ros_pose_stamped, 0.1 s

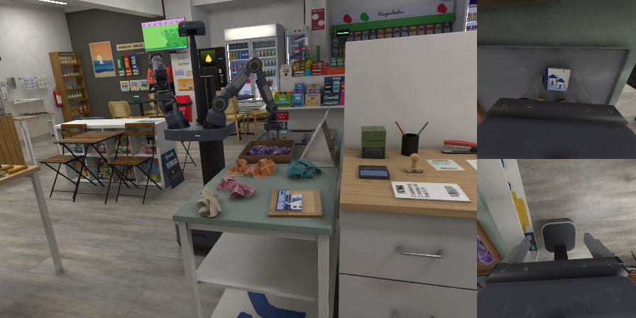R 445 5 306, 0 0 -100, 0 -100 0, 110. L -47 533 24, 1 0 -100, -7 -100 0, 57. Base. Camera 2178 1058 576, -90 -32 -28, -31 95 -8
right_pose: {position: {x: 0.4454, y: 0.0047, z: 0.3058}, orientation: {x: 1.000, y: 0.000, z: -0.001, w: 0.001}}
right_gripper: {position: 0.1100}
left_pose: {position: {x: -0.0470, y: 0.5328, z: 0.0239}, orientation: {x: 0.999, y: -0.036, z: 0.003, w: 0.001}}
left_gripper: {position: 0.0569}
base: {forward: 0.0000, left: 0.0000, turn_left: 0.000}

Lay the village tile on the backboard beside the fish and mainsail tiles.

right_pose: {position: {x: 0.4455, y: 0.0045, z: 0.3057}, orientation: {x: 1.000, y: 0.000, z: -0.001, w: 0.001}}
left_pose: {position: {x: -0.0468, y: 0.5327, z: 0.0177}, orientation: {x: 0.999, y: -0.036, z: 0.003, w: 0.001}}
base: {forward: -0.0001, left: 0.0000, turn_left: 0.000}
